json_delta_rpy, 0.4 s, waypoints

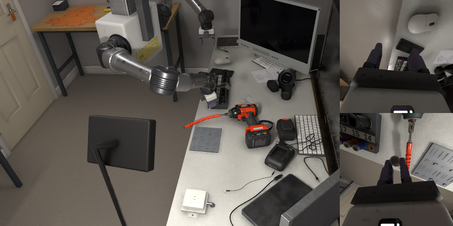R 446 -17 110, 3 25 -97, 69 -70 -16, 19. L 199 489 170, 0 0 -100, 95 32 0, 64. Base. Camera 993 -1182 1091, -45 64 -62, 86 49 -12

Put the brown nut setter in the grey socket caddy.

{"right": {"position": {"x": -42.0, "y": 60.3, "z": -2.0}, "rotation": {"roll": 14.7, "pitch": -19.4, "yaw": 7.1}, "grip": 0.00}, "left": {"position": {"x": -0.2, "y": -0.2, "z": -0.1}}, "base": {"forward": 0.0, "left": 0.1, "turn_left": 0.0}}
